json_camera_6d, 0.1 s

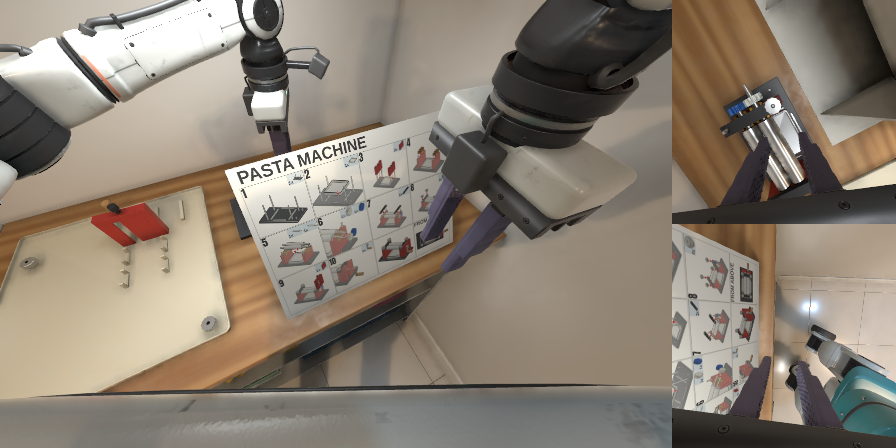R 136 29 299, 0 60 80, 33 75 -57, 37. L -108 -128 514, 0 60 80, 9 80 -60, 41. Base. Camera 486, 0 -61 -80
{"right": {"position": [0.136, 0.029, 0.299], "rotation": [0.944, -0.263, 0.201, 0.331, 0.752, -0.570], "gripper": 0.037}, "left": {"position": [-0.108, -0.128, 0.514], "rotation": [0.996, -0.070, 0.051, 0.087, 0.798, -0.596], "gripper": 0.041}, "base": [0.000, 0.000, 0.000]}

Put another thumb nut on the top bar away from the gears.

{"right": {"position": [0.136, 0.029, 0.299], "rotation": [0.944, -0.263, 0.201, 0.331, 0.752, -0.570], "gripper": 0.037}, "left": {"position": [-0.138, -0.121, 0.509], "rotation": [0.969, -0.197, 0.149, 0.247, 0.773, -0.584], "gripper": 0.041}, "base": [0.000, 0.000, 0.000]}
